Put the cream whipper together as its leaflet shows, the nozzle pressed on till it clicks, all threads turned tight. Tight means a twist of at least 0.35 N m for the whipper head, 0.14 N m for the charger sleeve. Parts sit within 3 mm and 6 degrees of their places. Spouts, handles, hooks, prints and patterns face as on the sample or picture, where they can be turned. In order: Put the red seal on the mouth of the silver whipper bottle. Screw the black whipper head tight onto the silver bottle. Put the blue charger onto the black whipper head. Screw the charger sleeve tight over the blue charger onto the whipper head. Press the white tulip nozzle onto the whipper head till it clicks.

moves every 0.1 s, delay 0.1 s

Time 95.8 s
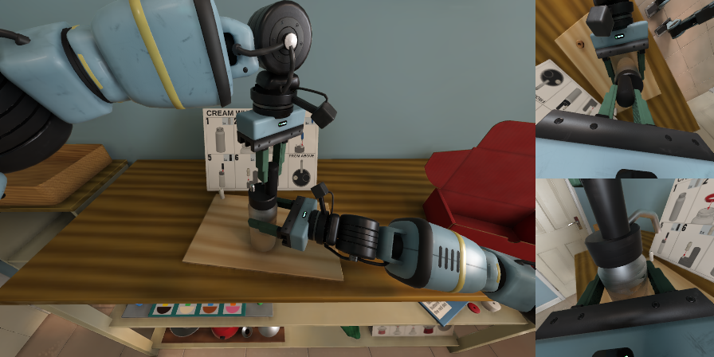C538 R494582321410514542542499591068e616578271 L502554321498600500422498437027e434512290 E500538

L499500498498514500500
L499500498498514500500
L500500498498514500500
L500500498498514500500
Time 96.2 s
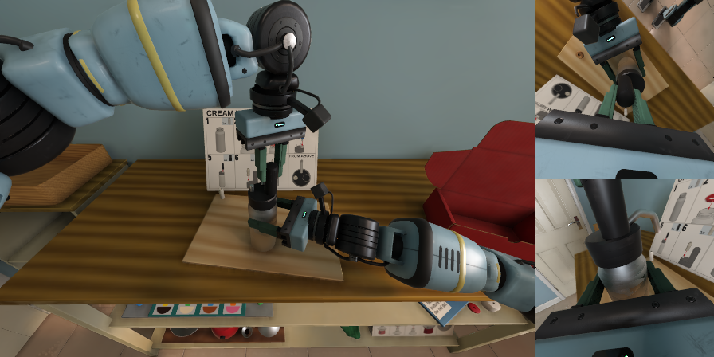C538 R494582321410514542542499591068e616578272 L502554321498600500411499455027e434513290 E500538

L499500498498514501500
L499500498498514501500
L499500498498515501500
L499500498498515501500
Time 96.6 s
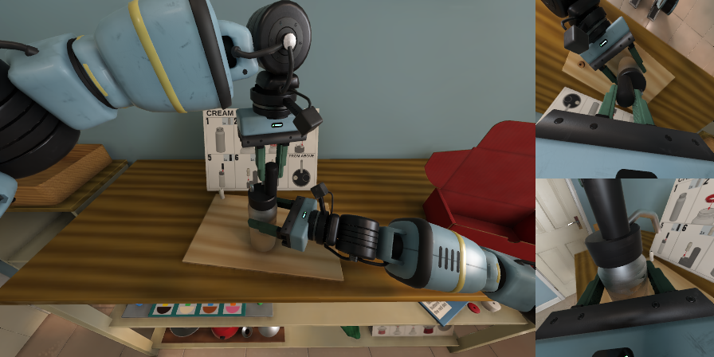C538 R494582321410514542542499591068e616578271 L502554321499600500403499474026e434514291 E500538

L499500498498514501500
L499500498498514501500e501500500
L498500498498514501500
L498500498498514501500
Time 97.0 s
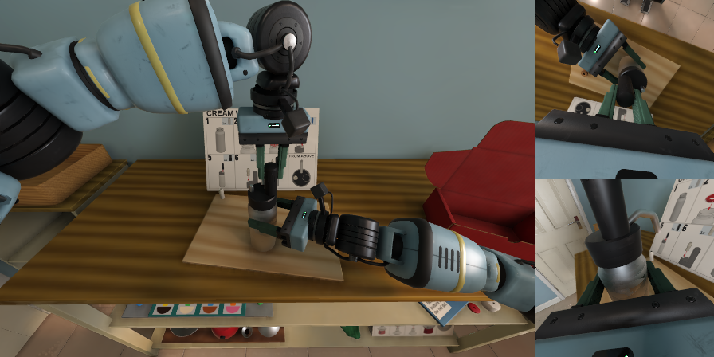C538 R494582321410514542542498591068e616578272 L503554321499600501400499495026e434515291 E500538

L498500498497514501500
L499500498497514501500
L499500498498515501500
L498500498498515501500
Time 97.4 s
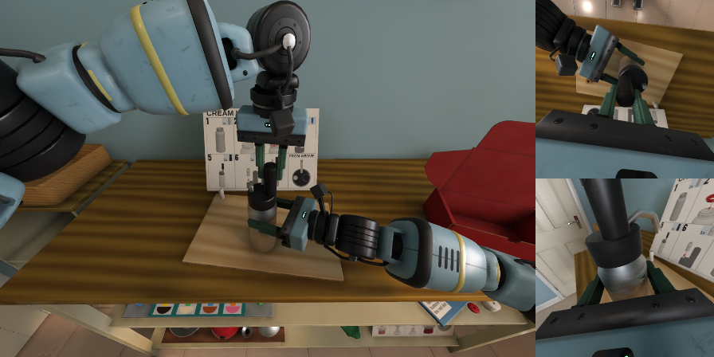C538 R493582321410515542542498591068e616577272 L503554321499600500401499516026e434516292 E500538

L498500498498514501500
L498500498498514501500
L498500498498514501500
L498500498498512501500
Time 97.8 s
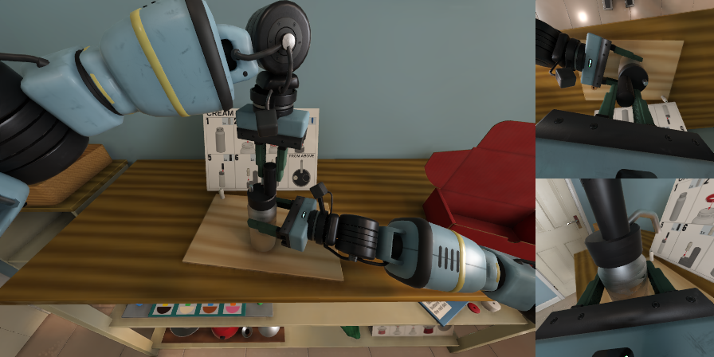C538 R493582321410515542542498591068e616577272 L503554321499600500407499536026e434517292 E500538

L498500498498508501500
L498500498498506501500
L498500499498505501500
L498500499498505501500
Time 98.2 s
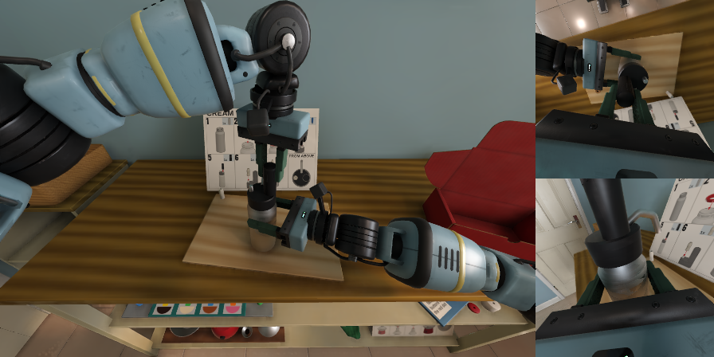C538 R493582321411515542542498591068e616577272 L503554321499600500411499546026e434518292 E500538

R500500500500500500500 L500500500500500500500
hold
hold
hold
hold
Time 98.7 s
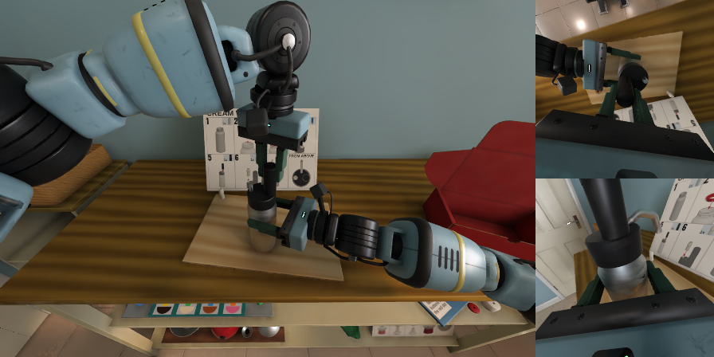C538 R493582321411515542542499591068e616577272 L503554321499600500411499546026e434518292 E500538

L500500500500502500500
L500500500500504500500
L500500500500504500500
hold
hold
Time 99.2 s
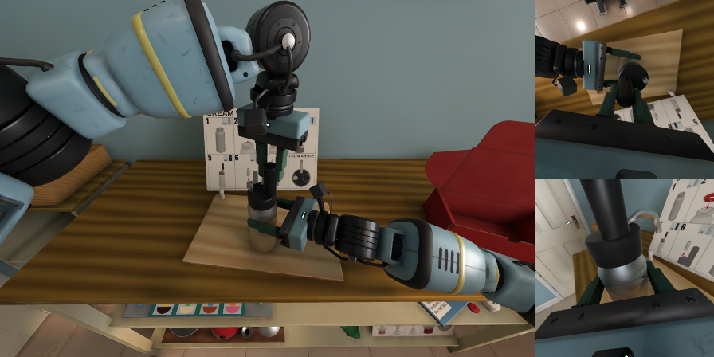C538 R493582321411515543544499590068e616579272 L503554321499600500413500549026e434518293 E500538

L500500500500504500500
L500500500500506500500
hold
hold
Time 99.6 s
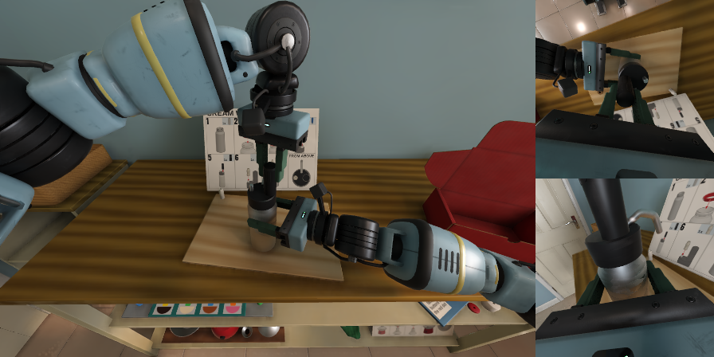C538 R494582321411515544544499590068e616579271 L503554321500600500414500551026e434518293 E500538

hold
L499500500500502501523
hold
hold
hold
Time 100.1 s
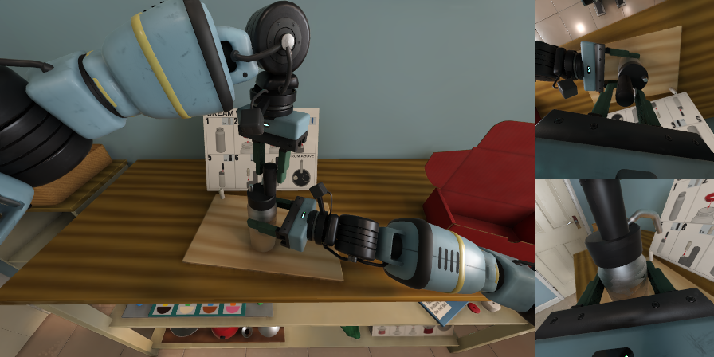C538 R493582321411515542543499590068e616578272 L503554321499600500415499553046e434518293 E500538

L501497500500499500500
L501492500500496499500e501491497
L500485500501491499500e500482493
L499478501502486499500e500479491
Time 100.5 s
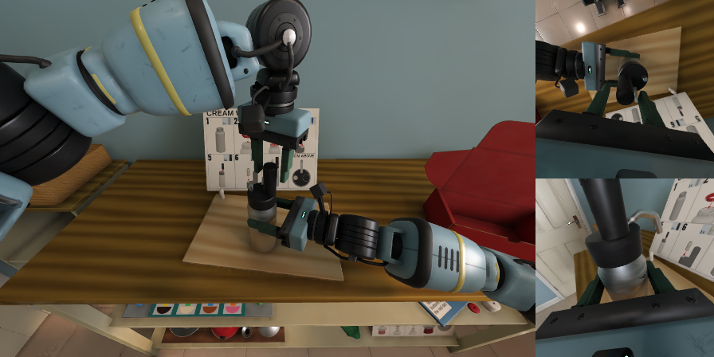C538 R493582321411515542543499591068e616578272 L503553321500600500414500551049e434517292 E500538

L498476503503480498500e500482492
L496478508504473497500e497486493
L491488515504466495500e492490495
L486500522505459494500
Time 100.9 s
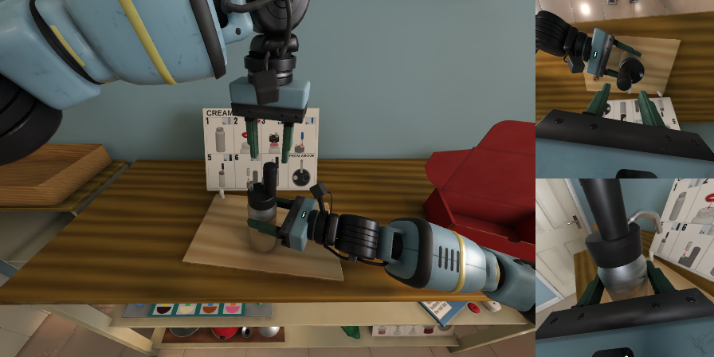C538 R493582321411515542543499590068e616578272 L502543322502600505403501523049e434509288 E500538

L481513529505454492500
L478523533505451491500
L477528535505449489500
L476529535505449488500
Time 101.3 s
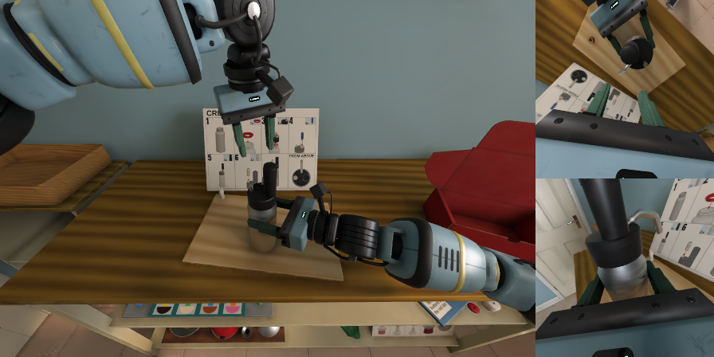C538 R493582321411515542543499590068e616577272 L494548334506599514411512456049e426510288 E500538

L475530533505450487500
L474532529504450485500
L471536523504450484500
L469540517504451483500
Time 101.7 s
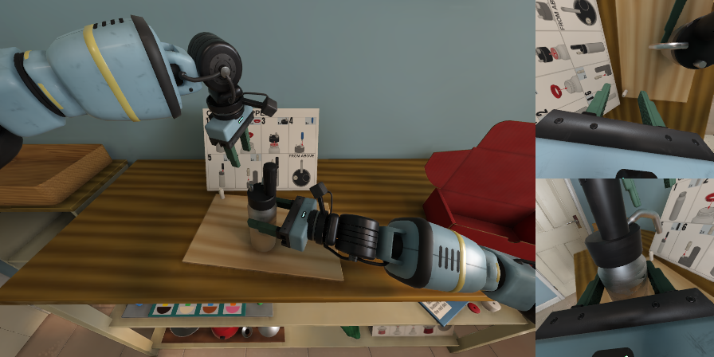C538 R493582321411515542543499590068e616577272 L483561349510596527471529409049e416516289 E500538

L468542512504453482500
L466545507503454481500
L469545506503454480500
L474543507504454479500
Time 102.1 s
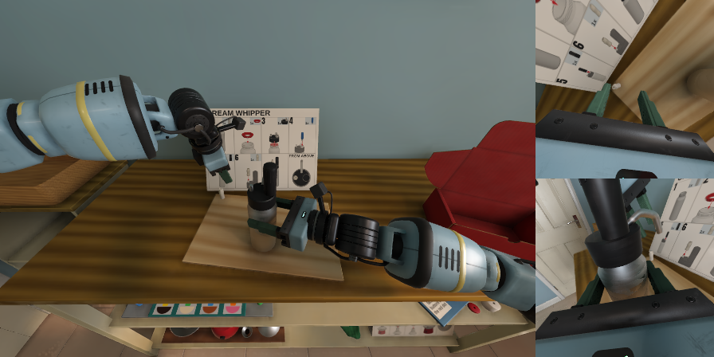C538 R493582321411515542543499591068e616577272 L469580355510591539546531417049e402526286 E500538

L481536509504458479500
L487529509503463481500e491520498
L494521508502471485500e499512501
L499513507502480489500
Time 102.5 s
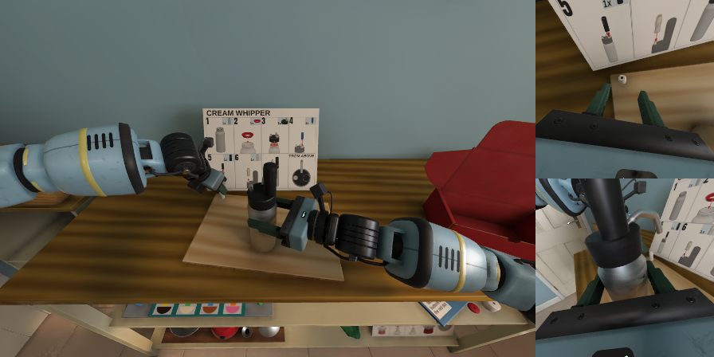C538 R493582321411515542543499591068e616577272 L459596359509586550593511465049e395536284 E500538

L501507505502488493500
hold
L500500500
hold
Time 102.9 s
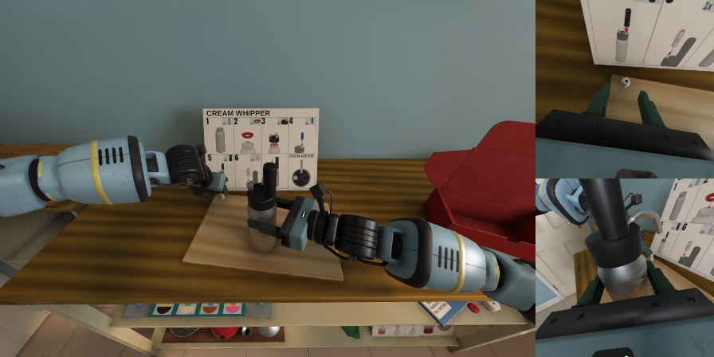C538 R493583321411515542542499591068e616577272 L459601361508584554599501485049e395539285 E500538

hold
L500504504500499499491
L501510509499498499500
L502516513
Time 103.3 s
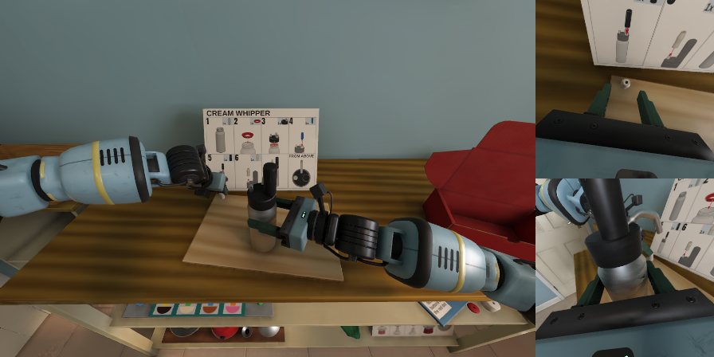C538 R493583321411515542543499590068e616578272 L459602362508584554599500486041e395540285 E500538

L503518514
L502516511
L501511507
L500505504
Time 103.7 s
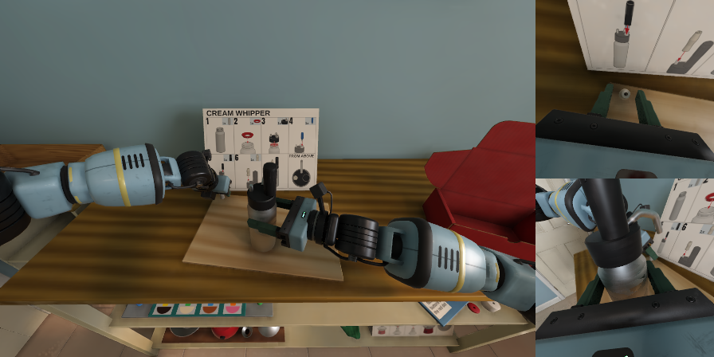C538 R493583321411515542543499590068e616578272 L460609367508584553599500486040e400544288 E500538

hold
hold
hold
L500500500501500500469
hold
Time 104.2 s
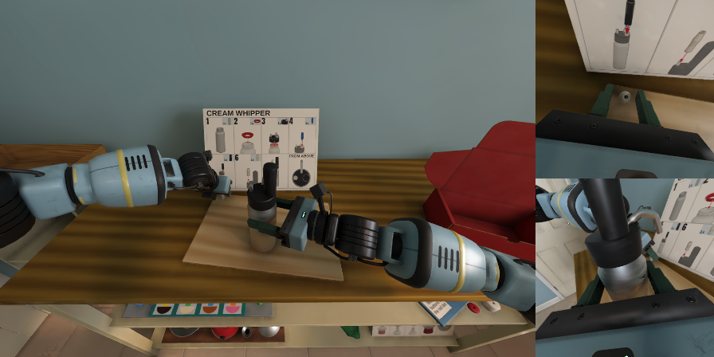C538 R493583321411515542543499590068e616578272 L460610368508584553599500486040e401545288 E500538

hold
L500499500
L501495499
L502489497500502500500
